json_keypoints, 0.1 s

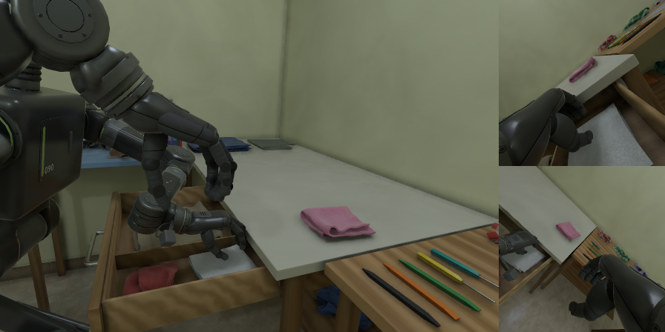R 440 -340 1002, 8 4 -100, 91 41 9, 49, tips 15 15 125, 21 79 126, 4 79 125, -12 79 121, -27 81 110. L 520 -88 758, 48 12 -87, -84 -22 -50, 32, tips 15 -24 124, 21 -70 125, 3 -71 126, -12 -70 122, -28 -72 109. Base. Camera 474 -700 1139, 13 96 -26, 99 -12 4
{"right": {"points": [430.9, -344.6, 1121.6, 409.1, -354.1, 999.0, 471.6, -325.6, 1005.1], "thumb": [14.9, 14.7, 124.6], "index": [20.6, 78.7, 125.6], "middle": [3.8, 78.5, 125.1], "ring": [-12.4, 78.8, 121.3], "little": [-27.2, 81.0, 109.6]}, "left": {"points": [461.6, -102.4, 862.6, 497.8, -93.7, 745.6, 541.3, -82.3, 771.4], "thumb": [15.3, -23.6, 124.4], "index": [21.0, -70.1, 125.4], "middle": [3.3, -70.7, 125.7], "ring": [-12.4, -70.4, 121.6], "little": [-27.5, -72.2, 109.1]}, "base": [0.0, 0.0, 0.000]}

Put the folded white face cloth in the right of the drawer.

{"right": {"points": [430.8, -344.4, 1121.7, 415.5, -351.0, 999.7, 465.0, -328.5, 1004.5], "thumb": [15.3, 23.2, 123.6], "index": [20.6, 74.0, 125.1], "middle": [3.8, 76.4, 125.1], "ring": [-12.0, 76.8, 121.2], "little": [-27.2, 79.6, 109.6]}, "left": {"points": [456.7, -104.0, 868.6, 491.0, -95.3, 751.0, 534.7, -83.9, 775.9], "thumb": [15.2, -23.2, 124.4], "index": [21.0, -70.5, 125.5], "middle": [3.2, -71.4, 125.9], "ring": [-12.2, -70.1, 121.5], "little": [-27.7, -72.3, 109.2]}, "base": [0.1, 0.0, 0.000]}
